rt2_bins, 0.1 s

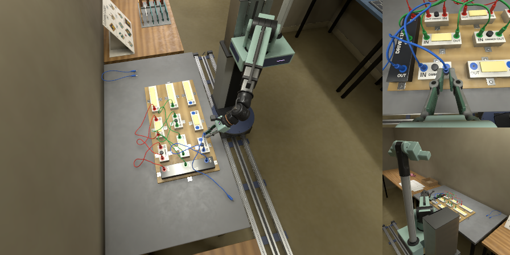R 530 -452 88, 0 -71 -71, -100 1 0, 11. Base. Camera 1062 -665 1096, -50 12 -86, 22 98 0

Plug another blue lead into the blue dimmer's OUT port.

0 128 127 128 128 128 128 255 128 128 128
